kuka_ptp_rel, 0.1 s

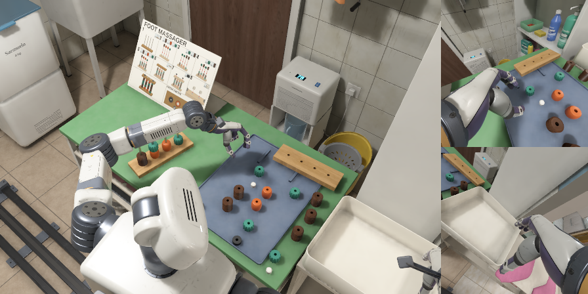R joints -33 70 76 117 86 -97 7, 354 -518 272, 0 0 -100, 100 0 0, 96, tips 15 -12 123, 21 106 124, 4 106 125, -13 107 122, -28 104 102. L joints 65 42 -62 93 78 -56 35, 617 96 122, -16 -47 -87, -95 31 1, 49, tips 15 -15 125, 24 -79 126, 7 -79 126, -10 -41 66, -21 -39 59. Torso joints 672. Base. Camera -203 -269 1186, 57 31 -76, 48 -88 0

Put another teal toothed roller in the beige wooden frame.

L: PTP_REL {A1 -0.57, A2 -2.54, A3 -0.76, A4 -1.64, A5 -2.31, A6 1.18, A7 1.10}
L: GRIP(49.0)
